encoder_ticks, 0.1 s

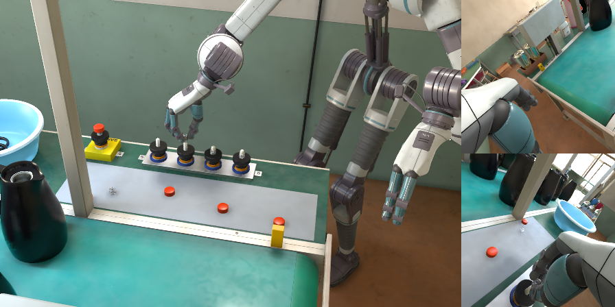R joints 44 28 -43 116 4 -103 70, 636 -125 112, 0 1 -100, 89 -47 0, 8, tips 21 44 154, 34 71 155, 9 72 155. L joints 14 39 27 128 34 -96 21, 517 522 251, 0 0 -100, -94 -34 0, 119, tips 21 14 152, 30 -130 154, 6 -130 154. Torso joints 513. Base. Camera 1368 933 992, -53 -61 -59, -77 64 3
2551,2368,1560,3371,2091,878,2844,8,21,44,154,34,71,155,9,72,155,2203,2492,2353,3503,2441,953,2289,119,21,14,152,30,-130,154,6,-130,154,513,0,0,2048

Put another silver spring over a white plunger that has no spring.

2546,2367,1558,3367,2086,886,2847,0,22,52,151,33,68,153,8,68,153,2203,2492,2353,3503,2440,954,2289,119,21,13,152,30,-130,154,6,-130,154,513,0,0,2048
